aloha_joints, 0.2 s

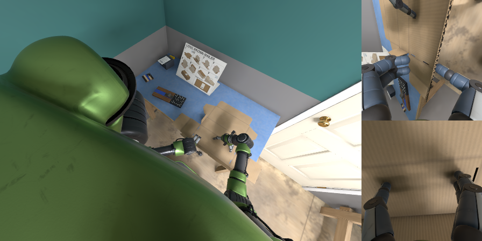R joints -14 4 80 40 -77 95, 467 -53 867, 1 -1 -100, 4 -100 1, 126, tips 0 -75 145, 12 72 147, -12 74 147. L joints -38 -30 118 -3 -84 41, 332 112 937, 71 3 -70, -70 -3 -71, 44, tips 0 32 130, 12 -29 131, -12 -29 131. Torso joints 794. Base. Camera 75 41 1778, 34 28 -90, 64 -77 0
[-0.668, -0.528, 2.065, -0.059, -1.469, 0.718, 0.35, 0.000, 0.032, 0.130, 0.012, -0.029, 0.131, -0.012, -0.029, 0.131, -0.247, 0.073, 1.390, 0.691, -1.350, 1.658, 1.00, 0.000, -0.075, 0.145, 0.012, 0.072, 0.147, -0.012, 0.074, 0.147, 0.794, 0.000, 0.000, 0.000]

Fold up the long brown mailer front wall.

[-0.526, -0.420, 2.029, -0.042, -1.543, 0.572, 0.22, 0.000, 0.026, 0.128, 0.012, -0.030, 0.131, -0.012, -0.029, 0.131, -0.239, 0.074, 1.356, 0.706, -1.340, 1.627, 0.91, 0.000, -0.070, 0.147, 0.012, 0.068, 0.149, -0.012, 0.064, 0.150, 0.793, 0.000, 0.000, 0.000]
